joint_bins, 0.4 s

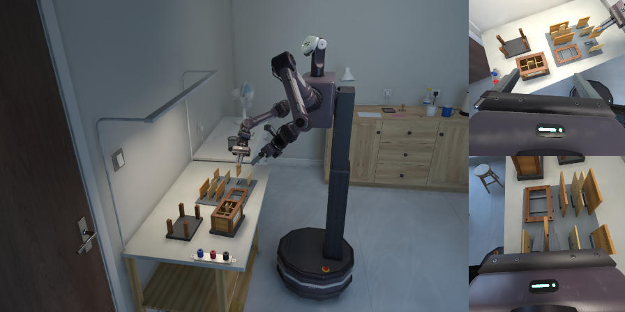R joints 46 16 -67 69 -49 -2 -150, 493 124 140, 2 75 -67, 100 -3 0, 6. L joints 154 32 91 122 75 20 -84, 269 511 377, 65 -21 -73, -38 -92 -8, 110. Torso joints 861. Base. Camera -37 1941 1055, 27 -87 -41, -96 -27 -4

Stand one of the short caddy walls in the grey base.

141 138 139 162 107 118 159 1 128 128 128 128 128 128 128 255 128 128 128 128
